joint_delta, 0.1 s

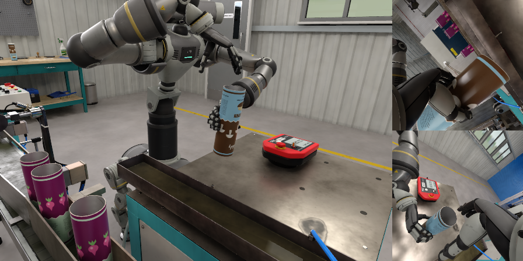R joints 109 69 -63 110 101 -77 -2, 577 -253 436, 0 0 -100, 71 70 0, 81, tips 13 -11 103, 18 89 104, 3 89 105, -11 90 102, -24 88 86. L joints 98 11 -112 101 -46 -39 41, 595 -218 261, 90 -43 -4, 42 90 -8, 58, tips 13 -4 104, 17 -74 105, 3 -75 105, -11 -75 102, -24 -74 92. Torso joints 194. Camera 1018 -842 530, -62 70 -35, 74 67 2

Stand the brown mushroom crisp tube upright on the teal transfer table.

R484556519481537487429500t500500500i500500500m500500500r500500500l500500500 L462515541496474519567485t499480498i500511500m500506499r500502500l500502500
